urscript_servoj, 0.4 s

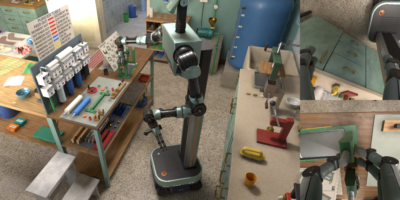R joints 13 53 56 50 -84 -90, 398 -659 155, -5 -1 -100, 45 89 -3, 22, tips 0 -20 146, 12 19 146, -12 20 147. L joints -20 9 109 -1 -111 90, 223 313 77, -36 17 -92, -5 -99 -16, 126, tips 0 75 145, 12 -74 147, -12 -74 147. Torso joints 934. Base. Camera 486 1362 1293, -13 -77 -62, -98 18 -1
servoj([0.2338, 0.9247, 0.9711, 0.8685, -1.4743, -1.5664]) # right
rq_move(210) # right
set_thumb([0.000, -0.020, 0.146]) # right
set_index([0.012, 0.019, 0.146]) # right
set_middle([-0.012, 0.020, 0.147]) # right
servoj([-0.3420, 0.1517, 1.9053, -0.0169, -1.9384, 1.5687]) # left
rq_move(0) # left
set_thumb([0.000, 0.075, 0.145]) # left
set_index([0.012, -0.074, 0.147]) # left
set_middle([-0.012, -0.074, 0.147]) # left
set_torso([0.934])
set_base([0.000, 0.000, 0.0000])

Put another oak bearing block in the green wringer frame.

servoj([0.3147, 0.8287, 0.7823, 0.7648, -1.3660, -1.6574]) # right
rq_move(240) # right
set_thumb([0.000, -0.011, 0.143]) # right
set_index([0.012, 0.013, 0.144]) # right
set_middle([-0.012, 0.013, 0.145]) # right
servoj([-0.3438, 0.1522, 1.9066, -0.0163, -1.9379, 1.5693]) # left
set_base([0.000, 0.000, 0.0003])
